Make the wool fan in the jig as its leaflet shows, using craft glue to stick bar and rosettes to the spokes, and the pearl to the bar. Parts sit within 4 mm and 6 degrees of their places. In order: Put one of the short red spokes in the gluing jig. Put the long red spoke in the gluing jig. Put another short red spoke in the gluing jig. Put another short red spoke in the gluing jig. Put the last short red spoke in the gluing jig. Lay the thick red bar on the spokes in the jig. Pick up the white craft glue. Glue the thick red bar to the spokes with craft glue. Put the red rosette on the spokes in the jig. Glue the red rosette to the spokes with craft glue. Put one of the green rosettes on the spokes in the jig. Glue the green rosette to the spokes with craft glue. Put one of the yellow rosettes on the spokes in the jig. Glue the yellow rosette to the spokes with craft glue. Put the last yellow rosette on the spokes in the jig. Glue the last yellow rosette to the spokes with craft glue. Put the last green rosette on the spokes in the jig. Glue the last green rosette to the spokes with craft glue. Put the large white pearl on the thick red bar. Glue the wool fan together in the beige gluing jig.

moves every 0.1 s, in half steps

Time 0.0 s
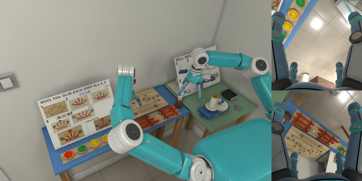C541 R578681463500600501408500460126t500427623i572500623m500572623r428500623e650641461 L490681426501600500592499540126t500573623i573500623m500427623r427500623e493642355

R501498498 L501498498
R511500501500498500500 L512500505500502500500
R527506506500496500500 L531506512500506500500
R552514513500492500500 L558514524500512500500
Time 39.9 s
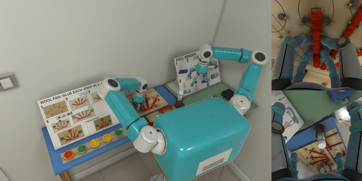C541 R607706518500600500430500428126t500427623i572500623m500572623r428500623e677657505 L506752503491599507485492598025t500519623i520500623m500481623r481500623e468669449

L504480499500498500500i503500500
L520478496499486498500i501500500r497500500
L541480496501470498500
L563486493501454496500t500501500
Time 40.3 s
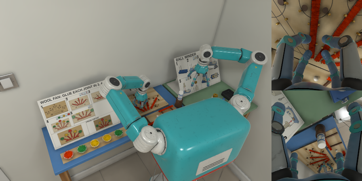C541 R607705518500600500430500428126t500427623i572500623m500572623r428500623e677657505 L512748502492599506470492595031t500522623i523500623m500478623r477500623e470667449

L581490492498442494500
L589494492500436494500
L589496492500436494500
L591498491500436492500
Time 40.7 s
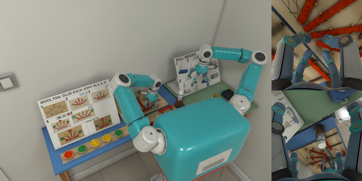C541 R607706518500600500430500428126t500427623i572500623m500572623r428500623e677657505 L528748501494600502434494575032t500523623i522500623m500477623r477500624e481666456

L589498492500436494500
L583500491500438494500
L575502492500444494500
L559504495501456496500
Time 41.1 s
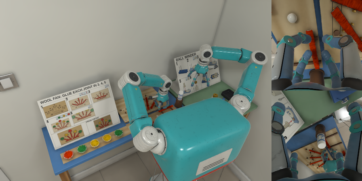C541 R607705518500600500430500428126t500427623i572500623m500572623r428500623e677657504 L548748499499600501406499535032t500523624i522500623m500477623r477500624e494666460

L541506496499470496500
L520504496499484498500
hold
hold
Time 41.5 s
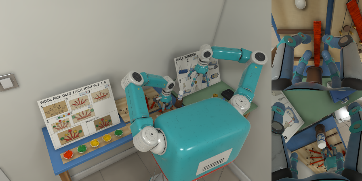C541 R607705518500600500430500428126t500427623i572500623m500572623r428500623e677657505 L552750499500600500403500525032t500523624i522500623m500477623r477500624e498666461

hold
L507508504
L513520509
L511524507
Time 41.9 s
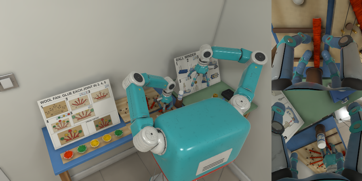C541 R607706518500600500430500428126t500427623i572500623m500572623r428500623e677657505 L554753500500600500403500525032t500523624i522500623m500477623r477500624e499668462

L503518503501502498500
L500510500
hold
hold
hold
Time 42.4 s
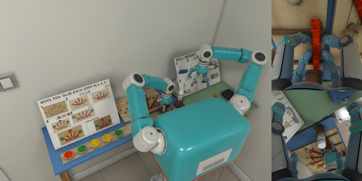C541 R607706518500600500430500428126t500427623i572500623m500572623r428500623e677657505 L554755500501600501403501526032t500523624i522500623m500477623r477500624e499670463

Lt500495500i496500500m500505500r505500500
Lt500494500i495500500m500506500r506500500
Lt500494500i495500500r506500500
Lt500494500i495500500m500506500r506500500
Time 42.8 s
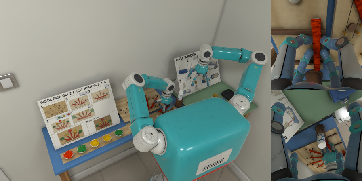C541 R607705518500600500430500428126t500427623i572500623m500572623r428500623e677657505 L554755500501600501403501526021t500517624i519500624m500482624r482500624e499670463

Lt500499500i499500500m500502500
Lt500497498i497500498m500504498r504500498
hold
Li496500498
L501496498t500498499i497500499
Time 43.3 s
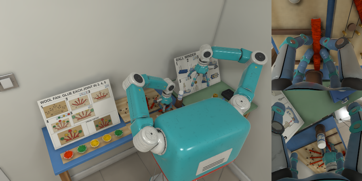C541 R607706518500600500430500428126t500427623i572500623m500572623r428500623e677657505 L554755500501600501403501526020t500517623i518500623m500483624r483500624e499670463

L501488498
L497478497
L478470496501508502500
L456464494501516502500
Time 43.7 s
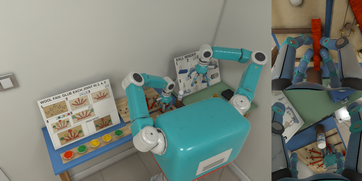C541 R607706518500600500430500428126t500427623i572500623m500572623r428500623e677657505 L553752500501600501404501527020t500517623i518500623m500483623r483500623e498668462

L424470490500524500500
L398482487500532500500e414484464
L383492485500534500500e410492458
L383496485500534500500e410498452
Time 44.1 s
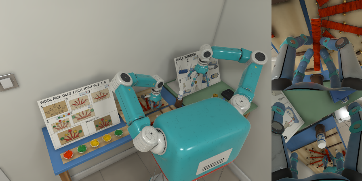C541 R607705518500600500430500428126t500427623i572500623m500572623r428500623e678657504 L532747498501600501412500548020t500517623i518500623m500483623r483500623e481664455

L383498485500536500500e415504448
L385500485500536500500
L391502485501532502500
L404506487501528502500
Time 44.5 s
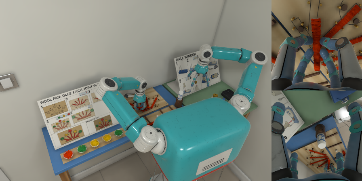C541 R607706518500600500430500428126t500427623i572500623m500572623r428500623e678657504 L507748495501600501427500569020t500517623i518500623m500483623r483500623e464666443

L428514490498524501500
L452518494498516501500
L476512497501508502500
hold
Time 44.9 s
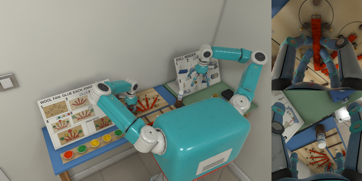C541 R607706518500600500430500428126t500427623i572500623m500572623r428500623e678657504 L495751493500600500437500577020t500517623i518500623m500483623r483500623e458669438

hold
hold
L501500498500502508500
L501502498501502516500
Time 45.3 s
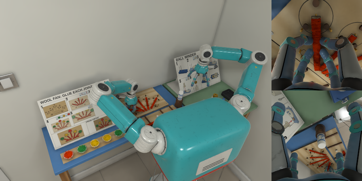C541 R607705518500600500430500428126t500427623i572500623m500572623r428500623e678657504 L495752493498600501437498578020t500517623i518500623m500483623r483500623e458668439

L504502499501502516500
L504502499502502512500
L506500498500500508500
L506498498
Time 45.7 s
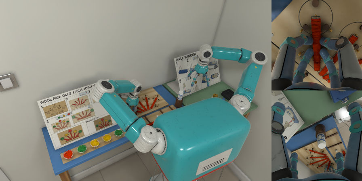C541 R607705518500600500430500428126t500427623i572500623m500572623r428500623e677657505 L495753493488599501438492578020t500517623i518500623m500483623r483500623e462667442

L506498498
L503498497
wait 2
Lt500498499i498500499m501503499r502500499
L501496498t500499500i499500500m500501500r501500500
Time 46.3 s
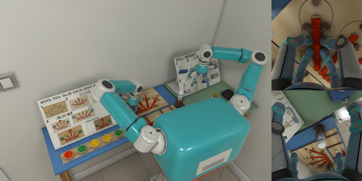C541 R607706518500600500430500428126t500427623i572500623m500572623r428500623e677657505 L496752493488599501438491578021t500517623i518500623m500483623r483500623e462667442

L502494499t500501500i501500500m500499500r499500500
L502490499t500502500i502500500m500498500r498500500
L502484499t500504500i503500500m500496500r496500500
L503478495t500505500i505500500m500495500r495500500
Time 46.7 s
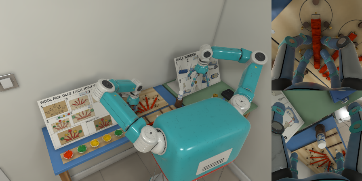C541 R607706518500600500430500428126t500427623i572500623m500572623r428500623e677657505 L496750493488599501438492578026t500520623i521500623m500480624r480500623e462666442

L506476477501490498500t500505500m500495500r495500500
L511478455501478496500i502500500
L518484430502466493500e481476466
L524490413502458491500e480474460
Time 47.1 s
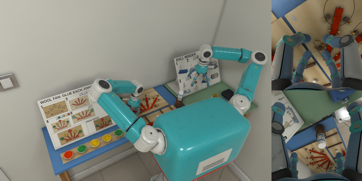C541 R607705518500600500430500428126t500427623i572500623m500572623r428500623e677657505 L499747482492600501424493565034t500524623i524500623m500476624r476500623e459662437

L527494402502456491500
L527498402502456491500
L527500408502456491500
L523502418500460492500
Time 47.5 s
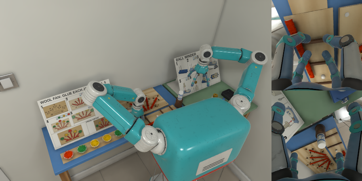C541 R607705518500600500430500428126t500427623i572500623m500572623r428500623e677657505 L505747462498600501407498538034t500524623i524500623m500476624r476500623e454658428

L518504436500470494500
L512506457499480496500e495498489
L508504477499488498500e499494496
Le500498500
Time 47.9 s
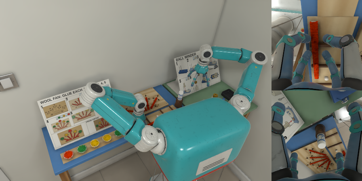C541 R607705518500600500430500428126t500427623i572500623m500572623r428500623e677657505 L507748454501600501403500525034t500524623i524500623m500476624r476500623e452658424

hold
hold
R488504495500492500500t500508500i492500500m500492500r508500500 L522502510
R472510492500484500500t500512500i488500500m500488500r512500500 L542506521500498500500
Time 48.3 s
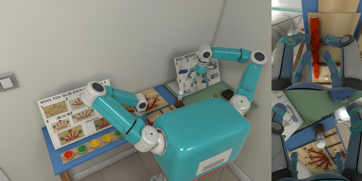C541 R605706517500600500433500426123t500432624i568500624m500568624r432500624e677657505 L510749456501600500403500525034t500524623i524500623m500476624r476500623e453658426

R455518491500474500500t500511500i489500500m500489500r511500500 L552510528
R442522486500464500500t500509499i490500499m500490499r510500499 L552514528500498500500
R430526484500458500500t500506500i490500500m500490500r510500500 L539518519500498500500
R426530483501456502500t500505500i489500500m500489500r511500500 L524520511500498500500
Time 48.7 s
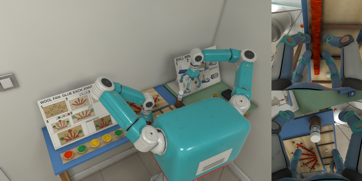C541 R592712515501600500456500410098t500443623i555500623m500555623r445500623e665659511 L520753461500600500403500523034t500524623i524500623m500476624r476500623e461661439

R432534483501458502500t500505500i488500500m500488500r512500500e434510524 L509512503
R443536486501462502500t500506500i489500500m500489500r511500500
R465534490500470500500t500508500i489500500m500489500r511500500 L499498498
R486532496500480500500t500508500i488500500m500488500r512500500
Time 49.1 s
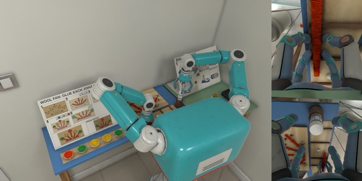C541 R581720512500600500480500402077t500451623i542500623m500542623r458500623e654662516 L520754461500600500403500523034t500524623i524500623m500476624r476500624e463662440

R499518498501490502500t500509500i495500500m500495500r505500500
Rt500508500i495500500m500495500r505500500 L502496499
Rt500511500i496500500m500496500r504500500
Rt500503500i492500499m500492499r508500499
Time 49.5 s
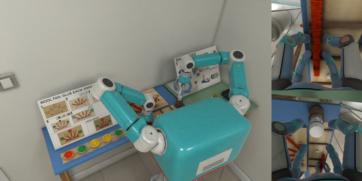C541 R581722512500600500483500401059t500462623i535500624m500535624r465500624e654663516 L520754461500600500403500523034t500524623i524500623m500476624r476500623e463662441

Rt500503500i498500500m500498500r502500500
R501500498t500503499i496500499m500496499r504500499 Lt500494500i495500500m500506500r506500500
R502516499t500508499i492500498m500492498r508500498
R502532501499500498500t500505500i495500500m500495500r505500500 Lt500494500i495500500m500506500r506500500
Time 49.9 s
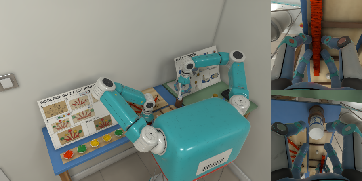C541 R582724512500600500483500402048t500467623i528500622m500529622r471500622e654664517 L520754461500600500403500523025t500519623i520500623m500480624r480500624e463662441

R501540502t500504501i496500501m500496501r504500501 Lt500494500i494500500m500506500r506500500
R499540498t500504500i497500501m500497501r503500501 Lt500496500i494500500r506500500
R501530498t500505500i496500500m500496500r504500500 Lt500497498i497500498m500504498r504500498
R502520499t500506500i495500500m500495500r505500500 Lt500498498i497500497m500505497
